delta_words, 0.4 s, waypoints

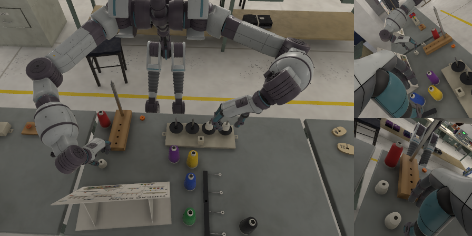R -362 986 476, 0 100 1, 39 -1 92, 47, tips 21 24 153, 33 92 155, 9 92 155. L 203 724 489, 0 100 -1, 100 0 3, 46, tips 21 -25 153, 34 -91 155, 9 -92 154. Base. Camera 1850, 0 81 58, 100 0 0

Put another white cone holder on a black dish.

R left 18 down 57 away 5t500500500i500500500m500499500 L right 0t500500500m500500500 B500500500
